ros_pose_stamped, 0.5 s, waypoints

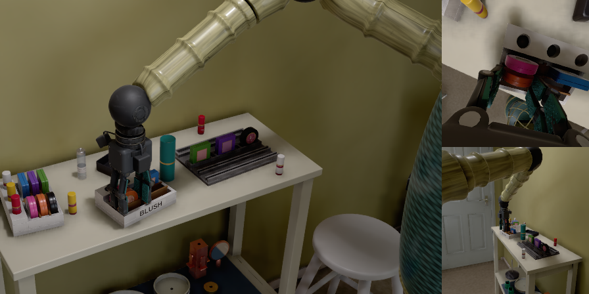R 753 171 57, 0 0 -100, -25 -97 0, 53. Base. Camera -5 1143 953, 41 -75 -52, -85 -52 6
pose: {position: {x: 0.7527, y: 0.1706, z: 0.0569}, orientation: {x: -0.992, y: 0.126, z: 0.000, w: 0.001}}
gripper: {position: 0.0526}
base: {forward: 0.0000, left: 0.0000, turn_left: 0.000}

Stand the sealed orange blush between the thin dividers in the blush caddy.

pose: {position: {x: 0.7531, y: 0.1704, z: 0.0554}, orientation: {x: -0.992, y: 0.126, z: 0.000, w: 0.001}}
gripper: {position: 0.0678}
base: {forward: 0.0001, left: 0.0000, turn_left: 0.000}
